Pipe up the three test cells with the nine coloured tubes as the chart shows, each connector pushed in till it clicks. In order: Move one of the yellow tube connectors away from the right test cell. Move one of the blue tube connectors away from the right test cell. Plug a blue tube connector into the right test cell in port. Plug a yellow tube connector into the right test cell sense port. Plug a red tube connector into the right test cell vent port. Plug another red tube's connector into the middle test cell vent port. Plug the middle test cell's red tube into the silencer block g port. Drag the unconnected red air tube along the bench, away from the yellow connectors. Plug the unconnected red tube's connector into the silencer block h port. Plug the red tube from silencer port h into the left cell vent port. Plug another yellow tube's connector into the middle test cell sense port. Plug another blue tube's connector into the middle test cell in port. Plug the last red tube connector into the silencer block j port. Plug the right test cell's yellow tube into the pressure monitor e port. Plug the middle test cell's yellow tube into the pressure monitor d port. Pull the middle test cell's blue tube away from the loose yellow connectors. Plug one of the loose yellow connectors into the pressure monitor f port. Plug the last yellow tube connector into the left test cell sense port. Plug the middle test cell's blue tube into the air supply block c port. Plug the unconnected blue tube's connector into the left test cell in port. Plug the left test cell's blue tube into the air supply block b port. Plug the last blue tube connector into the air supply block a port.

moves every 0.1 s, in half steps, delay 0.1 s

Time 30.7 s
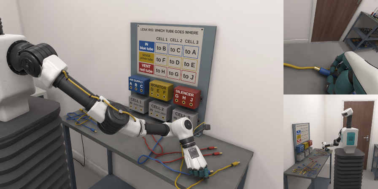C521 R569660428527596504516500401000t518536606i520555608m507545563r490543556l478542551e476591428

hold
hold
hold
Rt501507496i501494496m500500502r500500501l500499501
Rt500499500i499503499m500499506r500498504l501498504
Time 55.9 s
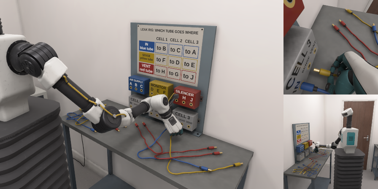C521 R551652505509583555563538432000t516536606i519555608m507545563r490542556l478542551e467600445

Ri501495497m500499500
hold
hold
hold
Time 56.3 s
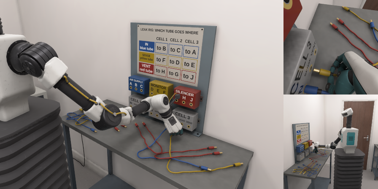C521 R551652506511583555560539430000t516536606i519555608m507545563r490542556l478542551e467600446

R500494500
R504494501
R505494503
R505494505
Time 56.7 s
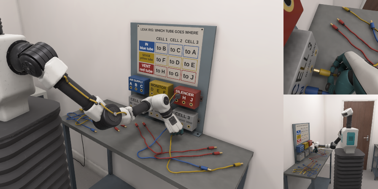C521 R552652507511583555560539430000t516536606i519555608m507545563r490542556l478542551e467599447

R503496506
R503494506
R501490506496502503500
R500486502491504505500
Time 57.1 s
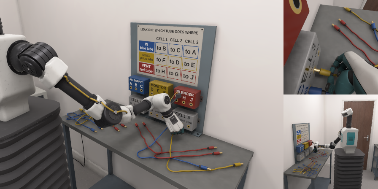C521 R553651508511583554559539429000t516536606i519555608m507545563r490542556l478542551e468598450

R500484500489500508500
R500484500489498508500t502506498i501494497
R500486502498500500500t502507497i501493496
R500488502507504493500t502508497i501492496
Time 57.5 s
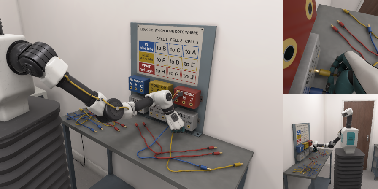C521 R553649508507587549557537427000t516536606i519555608m507545563r490542556l478542551e469596454

R502488500514506488500t502508496i501491495
R504488501516506488500t502509496
R502490502
Ri502490495
